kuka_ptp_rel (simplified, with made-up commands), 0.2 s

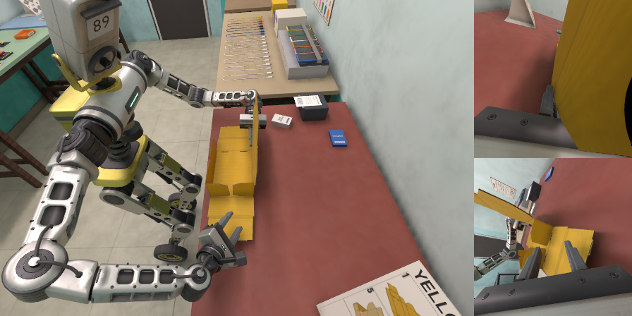R joints 99 81 -127 90 -9 54 -57, 440 -322 94, 33 85 -41, 47 -53 -71, 45. L joints 36 19 -26 78 -87 78 -66, 497 34 62, -1 -92 -39, -100 -1 6, 3. Torso joints 380. Base. Camera 504 -599 731, -8 64 -77, 100 4 -7

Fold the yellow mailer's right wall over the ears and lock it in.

R: PTP_REL {A1 4.35, A2 4.83, A3 0.03, A4 3.07, A5 -7.95, A6 -1.05, A7 17.13}
L: PTP_REL {A1 -0.62, A2 -0.21, A3 0.75, A4 -0.30, A5 1.09, A6 -0.12, A7 -1.11}
L: GRIP(0.0)
